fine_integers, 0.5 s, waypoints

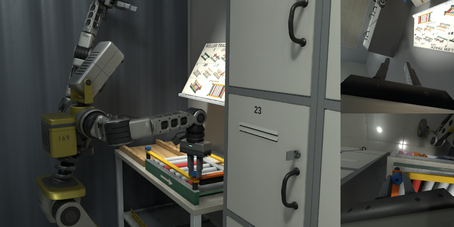R 282 -523 117, 0 0 -100, -25 97 0, 27. L 312 43 757, 40 -87 -28, 88 45 -13, 41. Camera -464 -1599 551, 51 85 -16, 86 -51 -1
28233,-52294,11705,-4014,31133,23,2706,31234,4268,75709,9375,17139,-8656,4067

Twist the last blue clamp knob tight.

28298,-52261,11794,-4084,31127,25,4257,31243,4333,75703,9455,17107,-8720,4067
